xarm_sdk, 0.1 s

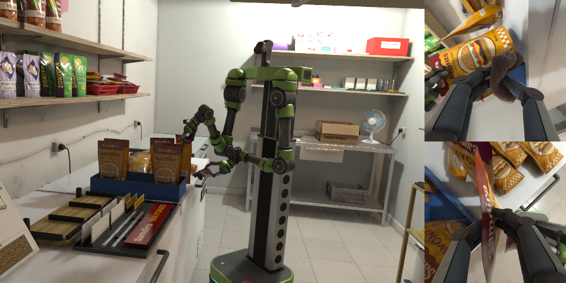R 472 -174 1110, 7 -42 -91, -98 -18 0, 0, tips 0 -9 147, 12 2 146, -12 5 148. L 352 -102 953, 94 -31 -14, 4 51 -86, 1, tips 0 12 145, 12 -6 147, -12 -5 147. Base. Camera 1457 1576 1477, -55 -82 -17, -83 55 6
right.set_servo_cartesian([472.3, -174.4, 1109.9, 179.8, -24.9, -79.4])
right.set_gripper_position(0)
right.move_thumb(0.0, -8.5, 146.9)
right.move_index(11.5, 1.8, 145.9)
right.move_middle(-11.5, 4.8, 148.2)
left.set_servo_cartesian([351.5, -101.7, 952.8, -99.3, 29.6, -113.1])
left.set_gripper_position(4)
left.move_thumb(0.0, 12.1, 145.3)
left.move_index(11.5, -6.3, 146.9)
left.move_middle(-11.5, -4.8, 146.6)
base.move(0.0, 0.0, 0.0)

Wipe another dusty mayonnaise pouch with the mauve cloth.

right.set_servo_cartesian([491.4, -168.7, 1130.2, 179.8, -24.9, -72.4])
right.move_thumb(0.0, 12.5, 136.3)
right.move_index(11.5, -10.9, 140.2)
right.move_middle(-11.5, -11.7, 139.9)
left.set_servo_cartesian([351.4, -101.5, 952.6, -99.3, 29.7, -113.0])
left.set_gripper_position(0)
left.move_thumb(0.0, -10.3, 133.8)
left.move_index(11.5, 13.2, 136.9)
left.move_middle(-11.5, 12.9, 138.1)
